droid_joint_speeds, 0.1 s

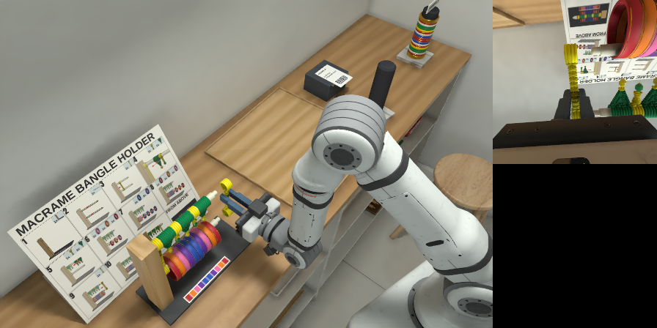R joints -35 42 139 20 -90 0, 544 249 189, 96 27 -1, -27 96 0, 13. Torso joints 518. Base. Camera 15 547 1015, 54 -36 -76, -56 -83 0

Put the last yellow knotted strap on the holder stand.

[-0.19, 0.02, -0.10, 0.19, 0.07, -0.03, 1.00, 0.000, 0.000, 0.000, 0.00]
